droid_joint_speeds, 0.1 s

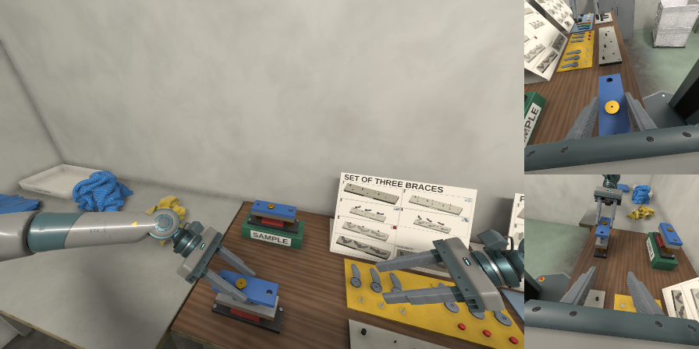R joints 3 96 -18 130 -44 37 -66, 432 -284 196, 22 79 -57, 96 -27 0, 67. L joints 85 48 -103 116 -53 40 -64, 468 41 127, -22 -77 -60, -96 28 0, 55. Torso joints 688. Base. Camera 145 -1 639, 87 0 -49, 0 -100 0

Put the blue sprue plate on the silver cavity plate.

[0.00, 0.00, 0.00, 0.00, 0.00, 0.00, 0.00, 0.48, -0.01, -0.01, 0.00, 0.00, -0.01, -0.01, 0.00, 0.65, 0.000, 0.000, 0.000, 0.00]
